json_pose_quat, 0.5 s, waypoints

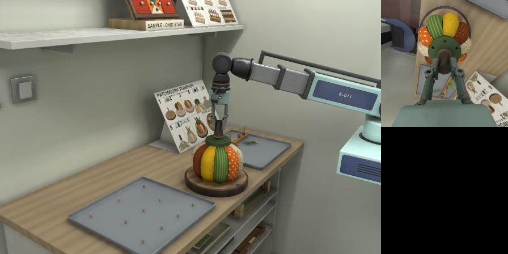R 563 317 237, 0 0 -100, 94 35 0, 24. Base. Camera -81 1462 661, 53 -79 -32, -82 -56 2
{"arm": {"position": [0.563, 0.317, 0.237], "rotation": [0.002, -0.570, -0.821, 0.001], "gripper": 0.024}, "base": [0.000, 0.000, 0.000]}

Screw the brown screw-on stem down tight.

{"arm": {"position": [0.563, 0.318, 0.236], "rotation": [0.002, -0.940, -0.340, 0.000], "gripper": 0.000}}
